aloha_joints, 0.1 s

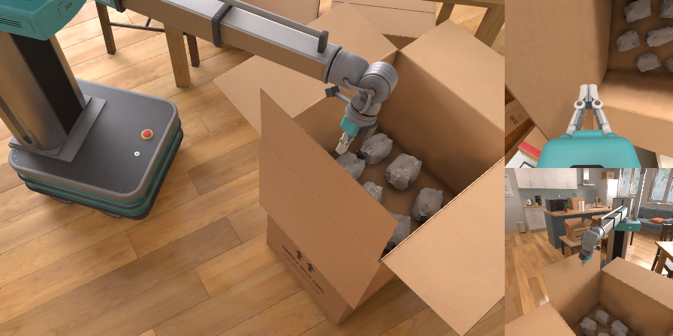R joints 12 248 237 -18 -97 22, 957 -253 933, -19 -27 -94, 54 77 -33, 0. Torso joints 617. Camera 952 -927 1907, -16 49 -86, 96 29 -1
[0.210, 0.248, 0.237, -0.311, -1.700, 0.380, 0.00, 0.617]

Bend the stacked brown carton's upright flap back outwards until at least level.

[0.208, 0.248, 0.237, -0.323, -1.705, 0.380, 0.01, 0.589]
